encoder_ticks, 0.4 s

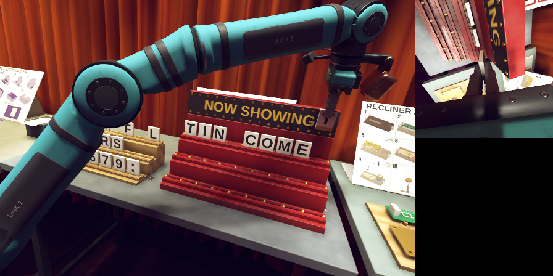R joints 71 31 43 13 97 34, 405 -831 291, 25 -5 -97, 95 -20 26, 7. Camera -261 -570 400, 94 9 -32, 12 -99 9
2852,2404,2541,2196,3155,2432,7

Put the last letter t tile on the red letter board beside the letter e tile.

2854,2386,2666,2195,3050,2406,0
